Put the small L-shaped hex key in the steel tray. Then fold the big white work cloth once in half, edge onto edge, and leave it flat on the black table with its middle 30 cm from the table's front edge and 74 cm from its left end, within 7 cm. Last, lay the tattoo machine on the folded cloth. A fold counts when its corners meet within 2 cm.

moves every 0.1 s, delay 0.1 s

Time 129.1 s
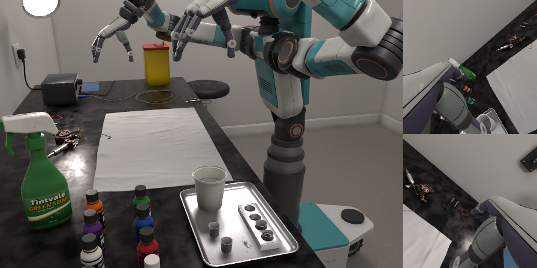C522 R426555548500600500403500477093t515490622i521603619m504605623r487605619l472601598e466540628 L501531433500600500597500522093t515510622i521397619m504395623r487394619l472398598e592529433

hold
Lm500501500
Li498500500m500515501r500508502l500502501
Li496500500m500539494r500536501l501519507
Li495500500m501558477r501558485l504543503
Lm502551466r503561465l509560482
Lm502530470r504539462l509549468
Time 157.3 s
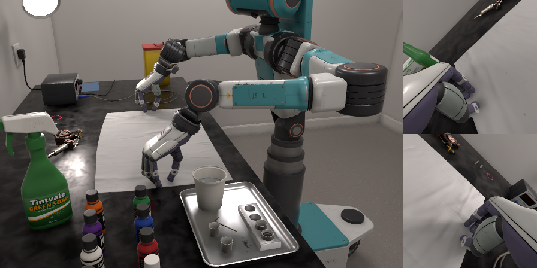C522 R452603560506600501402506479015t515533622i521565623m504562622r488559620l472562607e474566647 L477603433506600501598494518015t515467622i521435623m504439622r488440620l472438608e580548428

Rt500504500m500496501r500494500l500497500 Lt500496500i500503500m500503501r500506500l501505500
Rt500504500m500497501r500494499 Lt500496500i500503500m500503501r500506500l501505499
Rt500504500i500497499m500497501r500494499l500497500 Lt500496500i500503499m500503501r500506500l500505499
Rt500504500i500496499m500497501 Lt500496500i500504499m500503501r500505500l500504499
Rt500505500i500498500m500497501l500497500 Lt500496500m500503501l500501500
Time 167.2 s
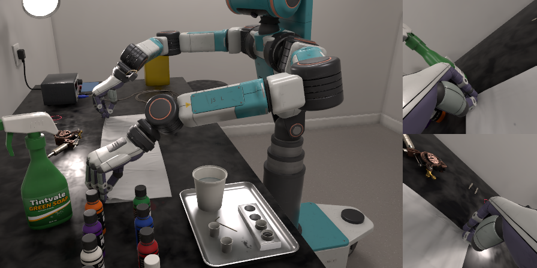C522 R416602541495600499403495477000t514541622i521553621m504552622r488548619l472550606e466555628 L445602416477597490588525541000t516457621i522449620m503449623r487452620l472450606e559545429

Rt501489500i500512502m500514501r500514501l500515502 L502499499t499513501i499487503m500486501r499483500l500485502
Rt501487501i499513502m500513501r500513500l501515501 Lt499515501i500487502m500486500r500487500
Rt500489501m500507500l501508500 L501499500r500491499l499490500
Ri500503500r500505499l501503500 Lm500497499l500493500
Rt500499500l501501500 L500500500t500505501
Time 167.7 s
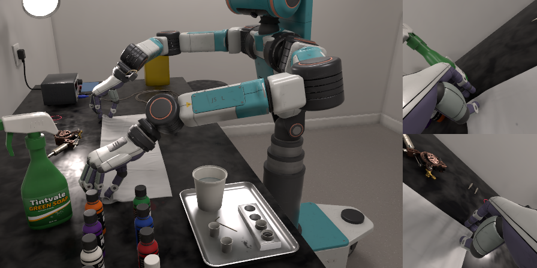C522 R416602541495600499403495477022t515529622i521566623m504566623r487565620l472568608e466555628 L446602415477597489588525541020t515469621i522434623m504434623r487434620l471432608e559545429

hold
hold
Lt501504501
hold
Lt501504501
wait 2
R502494500 L502496501
R504488501 L504490501t500506501i499498500m500499500r500499500l500499500
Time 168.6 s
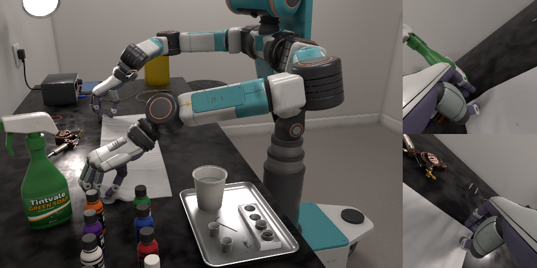C522 R416602541495600499403495477022t515529622i521566623m504566623r487566619l473568608e466555628 L446602415477597489588525541022t515471622i522434623m504434623r487433619l472430608e559545429

R507483502 L505483503500500501500t500507500i499495500m500495500r500495500l501497500
R510480503t500498500i500502500m500502500r500502500l500502500e500487504 L503479507500499500500t500506500i500492500m500492500r500492500l501494499
R513477506t500495500i500505500m500505500r500506500l500506500 L495480516501495499500t500507499i500490499m500490500r500490500l501491499e493491501
R518474510t500491500i500508500m500508500r500509500l500509499 L487482525502491498500t500509499i500489499m500489500r500489500l500491498
R524469514t500489500i500510500m500510500r500510500l500509499 L479481534502488497500t500510500i500489499m500489500r500489500l500491498
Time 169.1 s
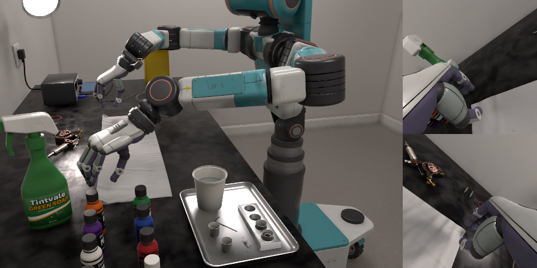C522 R421592543495600499403495478028t515526622i521569623m504569623r487570619l473572608e466550630 L445593420479597490586524546041t515481622i521425623m504424623r487424620l473422607e560543429

R528465516t500488500i500511500m500511500r500511500l500509498 L475482539502486497500t500511500i500488500m500489500r500489500l500491498
R530465516t500488500i500511500m500511500r500511500l500509498e508480517 L473484540502485497500t500508500m500492500r500492500l500492498
R530465516t500489500i500511500m500511500r500511500l500511497e508480515 L473484540502485497500t500505500
R528466516t500489500i500511499m500511500r500511500l499511497e508481514 L474484540502486497500
R524472514t500489500i500511498m500512500r500511500l500509497 L473488541502486496500
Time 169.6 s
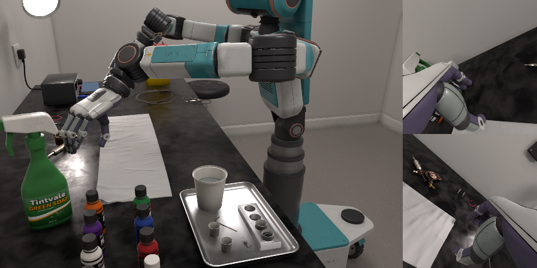C522 R437572552495600498403494477062t515509622i521587623m504586623r487587619l473587605e469540640 L431584442487599489571517569067t515493622i521411623m504412623r487411620l472411604e537535437

R517479510t500488500i500511498m500512500r500508500l500509496 L472488542503486497500l500499500
R510487507t500488499i500510497m500511500r500510500l500508496 L472491543503487497500
R504494503t500490500i500509498m500510500r500507501l499507496 L471494543503488498500e456492544
R501498501 L471495543503488498500
Rt500497500r500502501 L472495542503488498500
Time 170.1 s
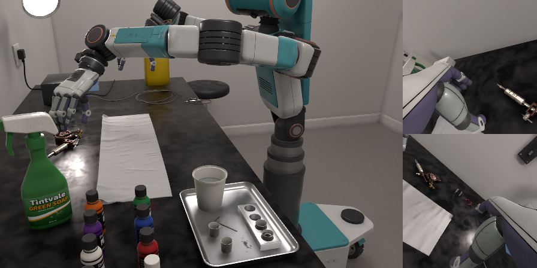C522 R443565556495600499403495477093t515492622i521602620m503603623r487602620l472600599e472535644 L415579465495600493552508585067t515493622i521411623m504411623r487411620l472410604e510529457

Rr500504499 L473499541504488498500
Rr500503499 L474501538503489499500
L476501536503489499500
L481507529502491499500
L487517521501494499500
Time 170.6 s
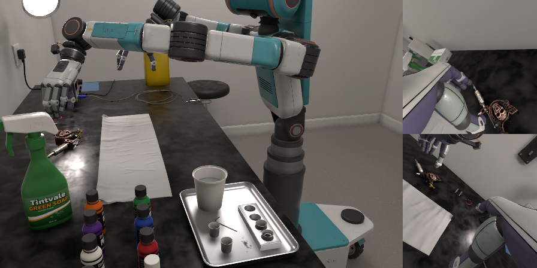C522 R443564556495600499403495477093t515490622i521604619m503605623r487605619l471601599e472535644 L399580488501600500531500595067t515493622i521411623m504411623r487411620l472410604e489535495

R501500500 L493519511501497500500
L498514503
R501499500 L499508500
hold
L499500501
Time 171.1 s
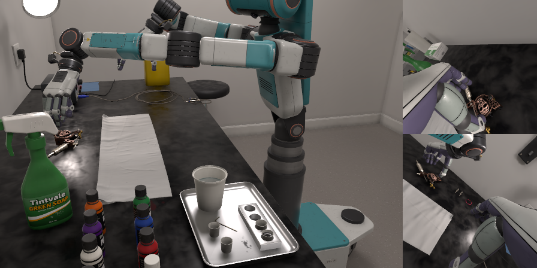C522 R444565556495600499403495477093t515490622i521604619m503605623r487605619l471601599e472535644 L398587491501600501528499596067t515493622i521411623m504411623r487411620l472410604e487540502

hold
L500499500
hold
L502499499
L502503499
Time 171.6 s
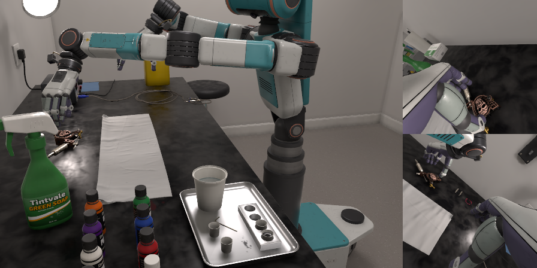C522 R443565556495600499403495477093t515490622i521604619m503605623r487605619l471601599e472535644 L398587491501600501528499596067t515493622i521411623m504411623r487411620l472410604e487541502

L502508499
L502515500
L501519499499500501500
R500499500 L501520499e502506494
L501520500
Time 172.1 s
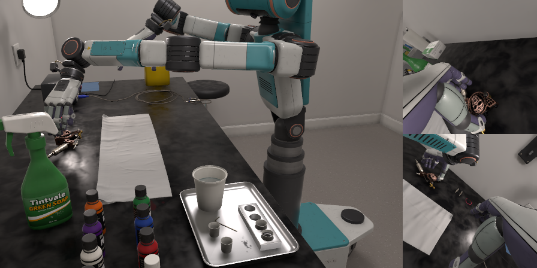C522 R444565556495600499403495477093t515490622i521604619m503605623r487605619l471601599e472535644 L398595491500600500528500596067t515493622i521411623m504411623r487411620l472410604e487543499

L501516500
L500513500
L500508500
L501507500t500499500m500501500l500501500
Lt500496500i500504500m500504500r500505500l500504501
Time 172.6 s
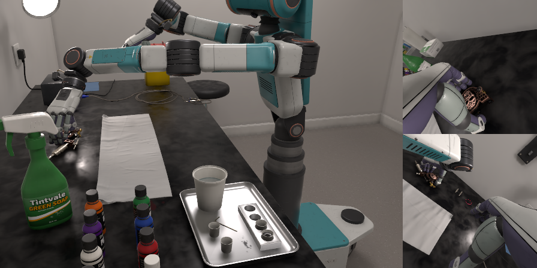C522 R444564556495600499403495477093t515490622i521604619m503605623r487605619l471601599e472535644 L398600491499600498528502596067t515493622i521411623m504411623r488410619l472410604e487546499

Lt500495500i500505500m500505500r500506500l500503501
Lm500505500l500499500
Li500505500m500505500r499506501l500499500
Lt500503500i500506500m500505500r499507501l500502501
Li500506500m500505500
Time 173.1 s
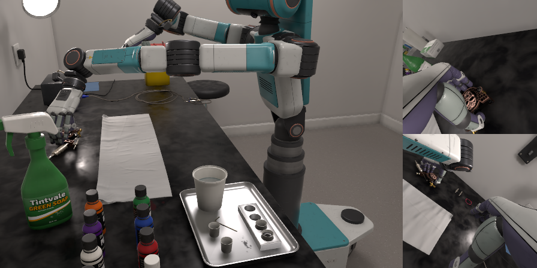C522 R444565556495600499403495477093t515490622i521604619m503605623r487605619l471601599e472535644 L398600490500600498528502596057t515490622i521418623m504418623r488411619l472412605e487546499

Li500505500m500505500r499506501l500504501
Li500505500m500505500l500504501
Li500505500m500505500l500504501
Li500505500m500505500r499506500l500501500
Li500505500m500505500r499501500l500502500
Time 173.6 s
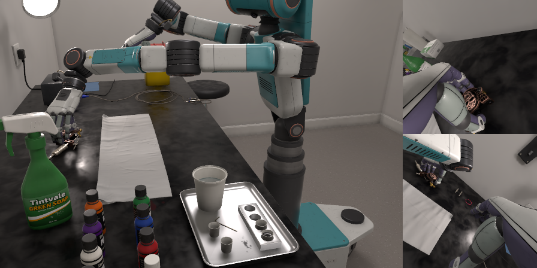C522 R444564556495600499403495477093t515490622i521604619m503605623r487605619l471601599e472535644 L398600490500600497529503596051t515493622i521426623m504426623r488412619l472418606e487546499

Lt500497500i500501500m500501500l500503501
Lt500487499i500505499m501503499r499503501l500507501
Lt501474496i500512498m501506498r500505501l500509501
Lt503463490i499520495m501511496r500507501l501508501
Lt503467490i499520495m500512496r500508500
